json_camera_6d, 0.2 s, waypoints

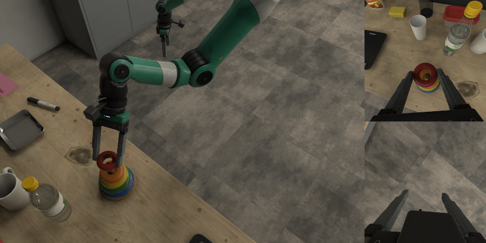R -83 -377 1443, 0 58 81, 15 -80 58, 80. L -198 99 734, -18 92 35, -95 -25 19, 56. Base. Camera 1719, 0 -58 -81
{"right": {"position": [-0.083, -0.377, 1.443], "rotation": [-0.989, -0.118, 0.085, 0.145, -0.803, 0.578], "gripper": 0.080}, "left": {"position": [-0.198, 0.099, 0.734], "rotation": [-0.259, 0.301, -0.918, -0.949, -0.253, 0.186], "gripper": 0.056}, "base": [0.000, 0.000, 0.000]}

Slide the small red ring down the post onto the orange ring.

{"right": {"position": [-0.083, -0.377, 1.443], "rotation": [-0.989, -0.118, 0.085, 0.146, -0.803, 0.578], "gripper": 0.080}, "left": {"position": [-0.201, 0.106, 0.748], "rotation": [-0.254, 0.303, -0.918, -0.951, -0.252, 0.180], "gripper": 0.046}, "base": [0.000, 0.000, -0.001]}
